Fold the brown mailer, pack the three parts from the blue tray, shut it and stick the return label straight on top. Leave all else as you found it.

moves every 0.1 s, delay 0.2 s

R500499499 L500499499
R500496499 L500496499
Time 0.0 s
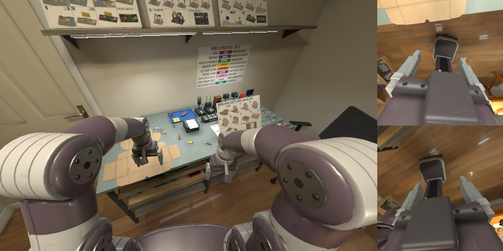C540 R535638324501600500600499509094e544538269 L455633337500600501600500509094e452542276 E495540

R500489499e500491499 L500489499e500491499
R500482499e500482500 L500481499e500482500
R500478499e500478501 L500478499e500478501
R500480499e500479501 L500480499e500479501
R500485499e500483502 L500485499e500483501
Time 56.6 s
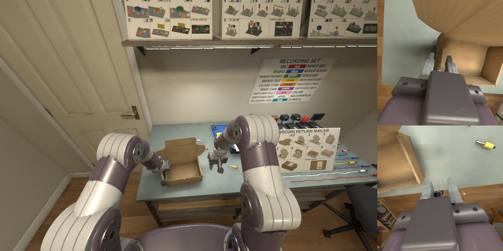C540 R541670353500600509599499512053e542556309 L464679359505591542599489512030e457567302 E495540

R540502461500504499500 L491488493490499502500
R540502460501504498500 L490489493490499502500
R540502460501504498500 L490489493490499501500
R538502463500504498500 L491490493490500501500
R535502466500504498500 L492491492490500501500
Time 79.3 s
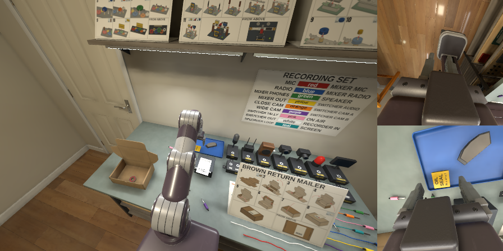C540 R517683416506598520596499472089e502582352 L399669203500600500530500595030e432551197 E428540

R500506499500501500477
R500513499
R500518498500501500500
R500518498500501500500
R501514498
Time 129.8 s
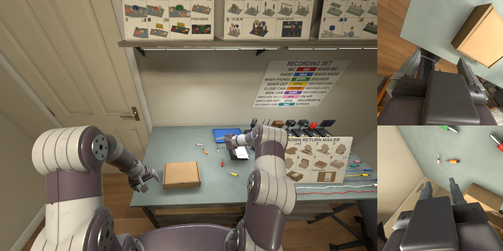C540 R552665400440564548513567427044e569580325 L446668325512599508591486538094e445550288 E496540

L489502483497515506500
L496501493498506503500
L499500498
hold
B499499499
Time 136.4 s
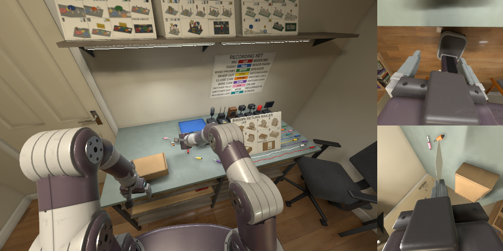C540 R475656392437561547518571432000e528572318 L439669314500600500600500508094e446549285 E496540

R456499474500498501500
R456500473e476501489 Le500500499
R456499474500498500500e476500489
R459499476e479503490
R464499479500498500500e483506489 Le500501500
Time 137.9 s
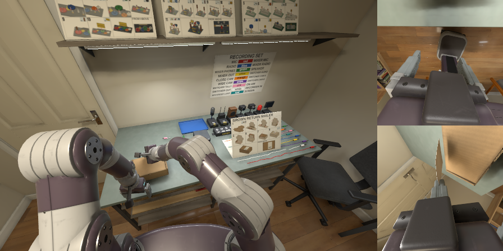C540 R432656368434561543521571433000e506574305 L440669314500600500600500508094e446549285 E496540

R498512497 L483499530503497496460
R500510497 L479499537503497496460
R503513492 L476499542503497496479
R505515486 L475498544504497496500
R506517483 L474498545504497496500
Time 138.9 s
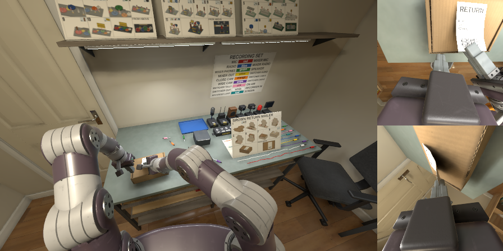C540 R434670360434561543521571433000e505583302 L418668350513599509598485516000e430561302 E496540

R501508498 L493503542504497497500
R501506499 L512507537503497496500
L530510527503497496500
L540513517504497496500
L538514510504497496500
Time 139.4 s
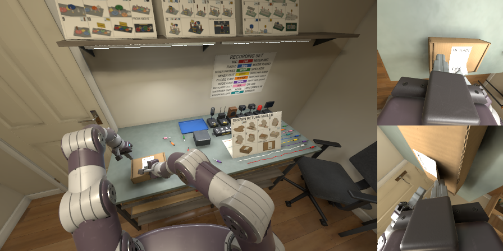C540 R434676358434561543522571433000e504587303 L411670373520597514595477520000e424574313 E496540

L529515506503497496500
L518514503503497495500
L510513501502497495500
L505511500500498497500
L502510499498500498500
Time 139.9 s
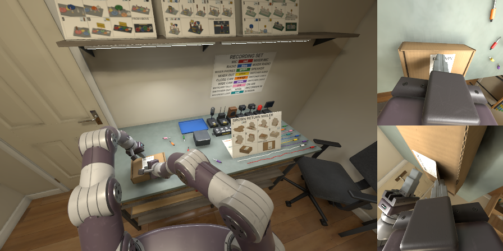C540 R434677358434561543522571433000e504587303 L426677379527594520592469523000e429579318 E496540

L502507499
hold
hold
R501500499499500500514
hold
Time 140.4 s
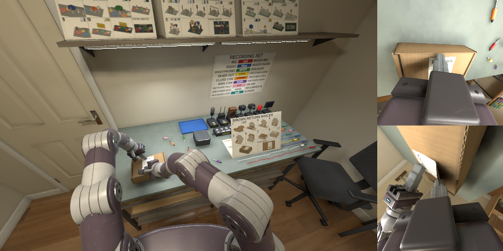C540 R434677359434561543522571433000e504587303 L427681380530593520591466525000e428582320 E496540

R501499500
hold
R503497496
R507494490
R514490487
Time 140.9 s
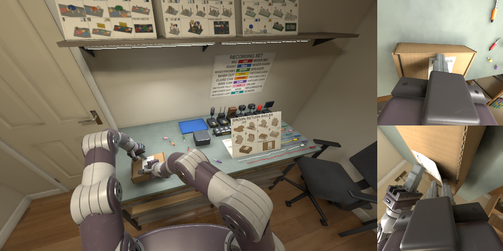C540 R434677359434561543522571433014e504587303 L427681380530593520591466525000e428582320 E496540

R521486488
R530483495 L501499499
R541483505 L501490499
R548483512500500500540 L503487499499499505536
R549483514500500500540 L507492498496498513500
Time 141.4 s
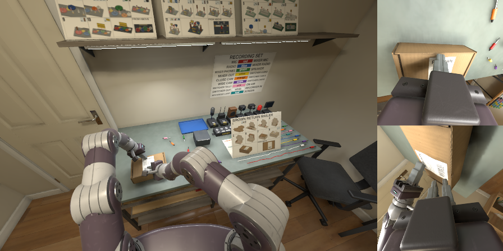C540 R443671354433561543522571433014e510580300 L427681380530593519591466525000e428582320 E496540

R547485514500500500540 L510499498494497519500
R542486514500500500527 L510501499493497521500
R535489512 L508505500495497516500
R526491509 L503512500498499509500
R517494506 L500513500499500505500
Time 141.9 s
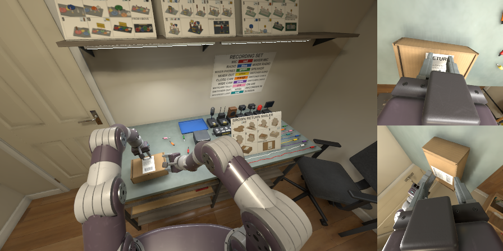C540 R466663361433561543522571433071e524570302 L430678380507599513595489530036e437578320 E496540

L500507499498499507500
L500500498498499507500
L501492497
L504489488500500498500
R501498498 L509492473502501494500
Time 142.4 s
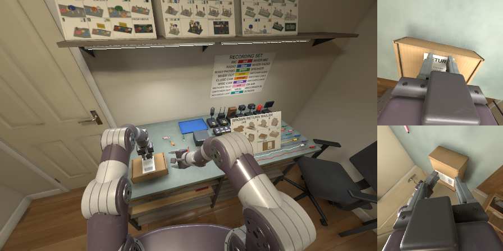C540 R474661364433561543522571433071e528568303 L430681380492599508595504532036e442579322 E496540

L510501470503501493500
L506511483
L501513495499500501500
L500508500497499506500
L500500500498499507500
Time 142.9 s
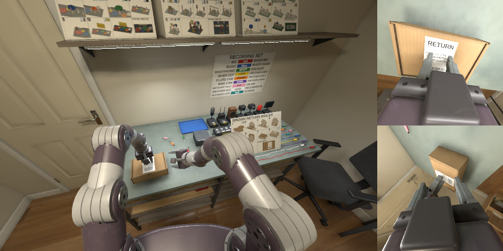C540 R474661364433561543522571433071e528568304 L434681371500599512595497532036e442573318 E496540

L501492499
L504488489501500499500
L509492473502501494500
L509502471502501493500
L505511483
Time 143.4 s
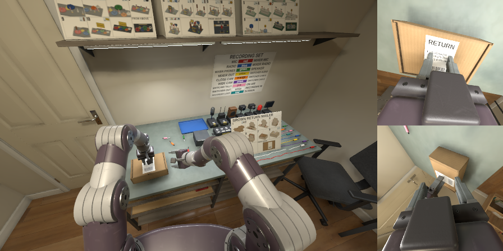C541 R474661364434561543522571433071e528568303 L434679369493599509595503533036e444572316 E496540

L502513495500500500500
L501507500499500503500
L501504501498500504500
L500504501498499504500
L500504501499499504500
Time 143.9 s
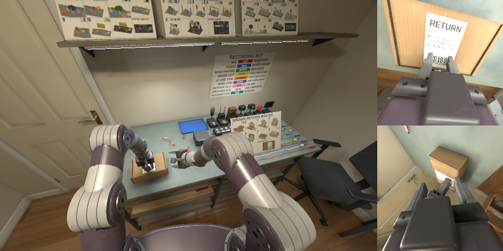C540 R474661364434561543522571433071e528568304 L437682362497599510595499532036e444570315 E496540

hold
hold
hold
hold
hold
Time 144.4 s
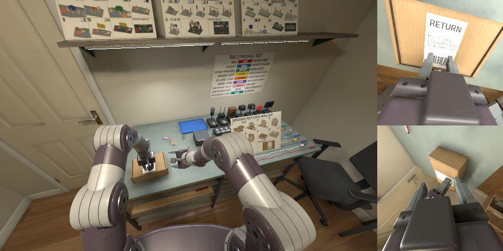C540 R474661364434561543522571433071e528568304 L437682362493599508595504532035e445570316 E496540

R500500501
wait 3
L498494500
L494483499501500500500
L488471496502500496500
L482466491503501493534
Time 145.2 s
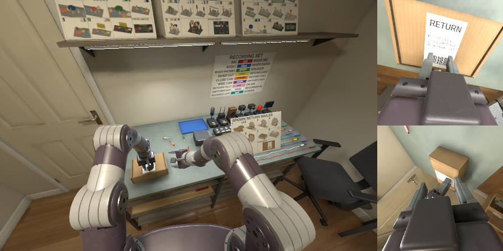C540 R474661364434561543522571433071e528568304 L436681362493599508595504532036e445570315 E496540

L472471486503501491500
L464479483503501490500
L459485482503501489500
L459487483503501490500
L463489484504501490500
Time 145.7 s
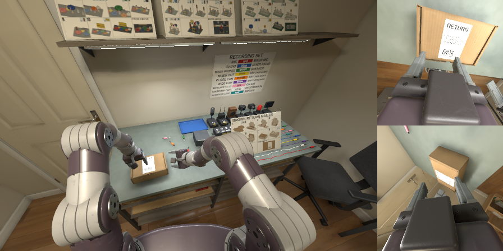C540 R474661364433561543522571433071e528568304 L424668357506599513595491531070e436560304 E496540

L469490486504501490500
L477491488503501490500
L484493492503501491500
L492496496
L498498498
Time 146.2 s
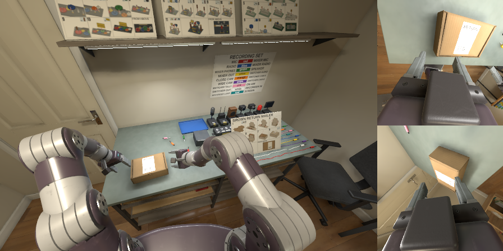C540 R474661364434561543522571433071e529568303 L406662349525595519591470527070e422560297 E496540

L501499499500500500500
hold
R501499499
hold
hold
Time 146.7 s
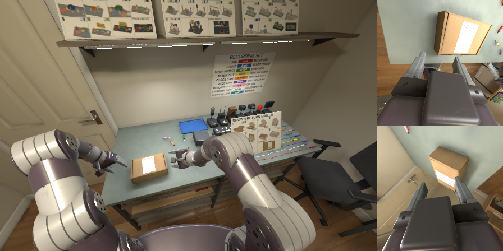C540 R474661364434561543522571433071e528568303 L404661348529593521590466526070e419561296 E496540

L502499499
L503499498
hold
hold
hold
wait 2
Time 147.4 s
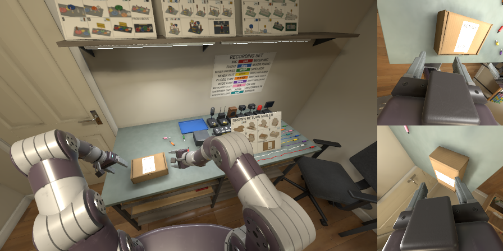C540 R474661364434561543522571433071e528568303 L404661348529593521590466526070e419561296 E496540

hold
hold
hold
hold
hold
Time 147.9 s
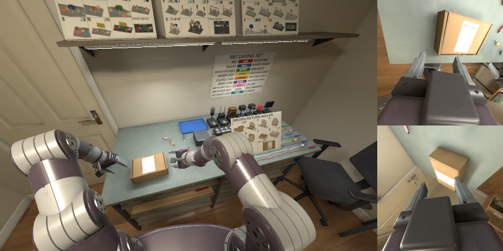C540 R474661364434561543522571433071e528568303 L404661348529593521590466526070e419561296 E496540

done
